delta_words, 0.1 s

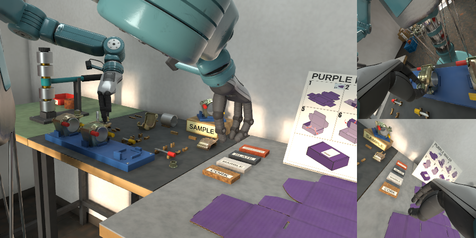R 117 188 605, 0 100 0, 82 0 58, 17, tips 15 31 124, 21 62 126, 4 63 125. L -210 238 890, 0 100 0, -9 0 100, 5, tips 15 -32 124, 17 -58 125, 7 -44 64. Base. Camera 335, 1 25 97, 100 -6 0

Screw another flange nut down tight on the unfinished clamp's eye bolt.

R right 0 open 1t500500500i500500500m500501500 L near 1 cw 29 close 5t501485495i502515494m500500500 B500500500
